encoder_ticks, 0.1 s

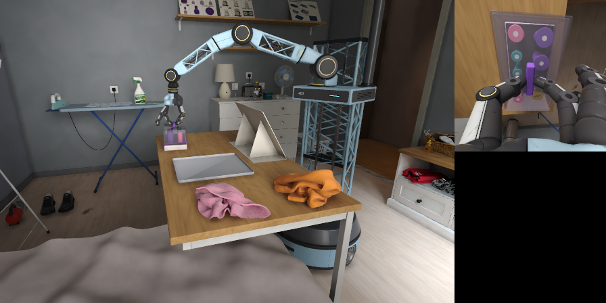R joints 43 65 1 59 -1 54 -12, 719 -594 912, 3 -2 -100, 87 -49 4, 10, tips 0 -18 175, 30 95 176, 0 15 177, -30 104 173. Torso joints 592. Base. Camera 1487 837 1223, -61 -73 -30, -77 64 0
2532,2782,2060,2720,2038,2666,1906,10,0,-18,175,30,95,176,0,15,177,-30,104,173,592,0,0,2048

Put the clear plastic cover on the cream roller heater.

2532,2786,2059,2720,2038,2660,1906,0,0,-6,171,30,96,176,0,-3,169,-30,109,170,592,0,0,2048
